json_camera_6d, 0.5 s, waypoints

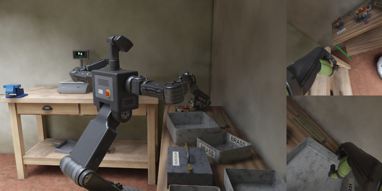R 349 84 1526, 0 97 26, 100 -3 9, 23, tips 16 20 106, 16 74 108, 6 44 74, -10 40 66, -21 39 60. L -152 -93 2056, 3 98 21, -98 7 -20, 0, tips 15 -36 124, 16 -58 125, 6 -43 75, -10 -40 66, -21 -39 59. Base. Camera 562, -2 -98 -21
{"right": {"position": [0.349, 0.084, 1.526], "rotation": [-0.095, -0.254, 0.962, 0.995, -0.025, 0.092], "gripper": 0.023, "thumb": [0.016, 0.020, 0.106], "index": [0.016, 0.074, 0.108], "middle": [0.006, 0.044, 0.074], "ring": [-0.010, 0.040, 0.066], "little": [-0.021, 0.039, 0.060]}, "left": {"position": [-0.152, -0.093, 2.056], "rotation": [0.213, 0.201, -0.956, -0.977, 0.070, -0.203], "gripper": 0.000, "thumb": [0.015, -0.036, 0.124], "index": [0.016, -0.058, 0.125], "middle": [0.006, -0.043, 0.075], "ring": [-0.010, -0.040, 0.066], "little": [-0.021, -0.039, 0.059]}, "base": [0.000, 0.000, 0.000]}

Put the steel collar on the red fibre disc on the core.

{"right": {"position": [0.385, 0.140, 1.343], "rotation": [-0.003, -0.237, 0.971, 1.000, 0.004, 0.004], "gripper": 0.023, "thumb": [0.016, 0.020, 0.106], "index": [0.016, 0.074, 0.108], "middle": [0.007, 0.044, 0.074], "ring": [-0.010, 0.040, 0.066], "little": [-0.021, 0.039, 0.059]}, "left": {"position": [-0.152, -0.093, 2.055], "rotation": [0.213, 0.201, -0.956, -0.977, 0.069, -0.203], "gripper": 0.000, "thumb": [0.015, -0.036, 0.124], "index": [0.016, -0.058, 0.126], "middle": [0.006, -0.044, 0.074], "ring": [-0.010, -0.040, 0.066], "little": [-0.021, -0.039, 0.059]}, "base": [0.000, 0.000, 0.000]}
